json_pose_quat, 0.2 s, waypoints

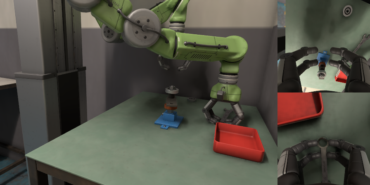R 514 26 -3, 0 0 -100, -94 35 0, 21, tips 18 -20 130, 18 17 130, -18 14 130, -18 -15 131. L 329 131 161, 0 0 -100, 99 10 0, 28, tips 18 22 130, 18 -21 130, -18 -21 130, -18 21 130. Base. Camera 373 -645 260, -22 94 -25, 97 24 3
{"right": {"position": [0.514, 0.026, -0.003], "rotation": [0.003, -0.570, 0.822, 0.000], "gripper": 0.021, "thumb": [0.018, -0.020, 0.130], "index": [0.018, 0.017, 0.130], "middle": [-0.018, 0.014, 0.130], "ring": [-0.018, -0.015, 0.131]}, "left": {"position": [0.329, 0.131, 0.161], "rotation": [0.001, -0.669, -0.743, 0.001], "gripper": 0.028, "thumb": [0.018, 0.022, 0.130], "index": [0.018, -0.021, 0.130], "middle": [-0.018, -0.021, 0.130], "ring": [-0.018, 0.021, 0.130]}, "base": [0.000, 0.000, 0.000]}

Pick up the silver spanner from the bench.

{"right": {"position": [0.513, 0.025, -0.005], "rotation": [0.001, -0.570, 0.821, 0.000], "gripper": 0.004, "thumb": [0.018, -0.001, 0.119], "index": [0.018, -0.009, 0.112], "middle": [-0.018, -0.012, 0.111], "ring": [-0.018, 0.012, 0.111]}, "left": {"index": [0.018, -0.022, 0.130], "middle": [-0.018, -0.022, 0.130], "ring": [-0.018, 0.022, 0.130]}}
